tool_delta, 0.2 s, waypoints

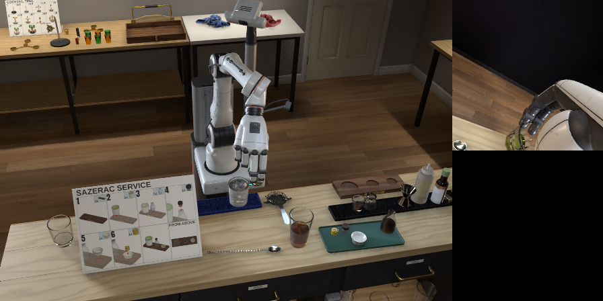R 102 980 1250, -5 100 -8, -5 -8 -100, 39, tips 22 34 176, 34 94 178, 9 95 178, -15 61 79, -31 60 72. Base. Camera 1305, 0 58 82, 100 0 0

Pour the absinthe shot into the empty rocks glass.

R442518489499499506486t501515497i499493498m500493497r500501500l501500500 B500500500
